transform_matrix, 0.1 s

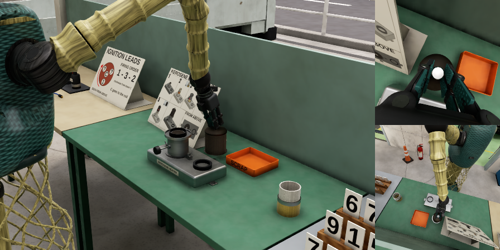R 795 -338 154, 38 -6 -92, -16 -99 0, 26. Base. Camera -748 -1468 909, 71 59 -37, 64 -77 0
matrix: 0.911 -0.160 0.381 0.795 -0.146 -0.987 -0.065 -0.338 0.386 0.003 -0.922 0.154; gripper: 0.026
base: 0.000 0.000 0.000

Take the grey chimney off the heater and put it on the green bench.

matrix: 0.911 -0.161 0.380 0.795 -0.147 -0.987 -0.064 -0.337 0.385 0.003 -0.923 0.149; gripper: 0.048
